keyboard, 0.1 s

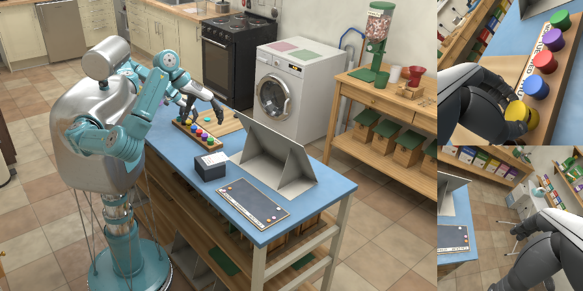R -55 603 1093, 0 100 0, 99 0 -15, 96, tips 15 -12 123, 21 106 124, 4 106 125. L -170 1020 1822, 0 100 0, -100 0 -3, 28, tips 15 -26 124, 24 -70 125, 5 -69 125. Base. Camera 1090, 0 55 84, 100 0 0

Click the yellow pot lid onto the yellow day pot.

L> f4 x15
